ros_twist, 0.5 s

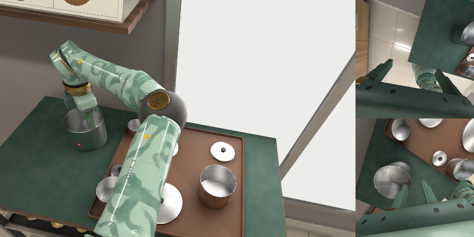R 559 -41 163, -1 0 -100, -75 -66 1, 37. L 466 283 306, 0 0 -100, 0 -100 0, 110. Base. Camera 85 -332 712, 69 3 -72, 11 -99 6

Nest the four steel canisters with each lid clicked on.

right_twist: {linear: {x: 0.013, y: 0.012, z: -0.004}, angular: {x: 0.00, y: -0.01, z: -0.25}}
right_gripper: {position: 0.037}
left_twist: {linear: {x: 0.000, y: 0.000, z: 0.000}, angular: {x: 0.00, y: 0.00, z: 0.00}}
left_gripper: {position: 0.110}
cmd_vel: {linear: {x: 0.000, y: 0.000}, angular: {z: 0.000}}
